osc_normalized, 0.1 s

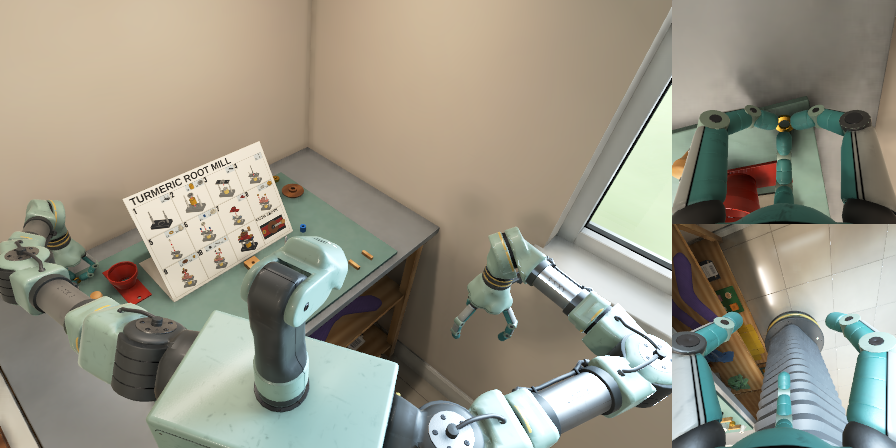R 453 -300 162, 0 0 -100, -96 -27 0, 102, tips 0 -59 147, 51 30 147, -51 30 146. L 354 739 12, 0 0 -100, 24 97 0, 16, tips 0 17 132, 14 -8 132, -13 -7 132. Base. Camera -234 -110 986, 73 17 -67, 28 -96 6

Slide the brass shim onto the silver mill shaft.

[0.000, 0.000, 0.000, 0.000, 0.000, 0.000, -0.44, 0.000, 0.000, 0.000, 0.000, 0.000, 0.000, 0.000, 0.000, 0.000, 0.001, 0.001, 0.064, 0.000, 0.000, 0.000, 0.98, 0.000, 0.000, 0.000, 0.000, 0.000, 0.000, 0.000, 0.000, 0.000, 0.000, 0.000, 0.000]
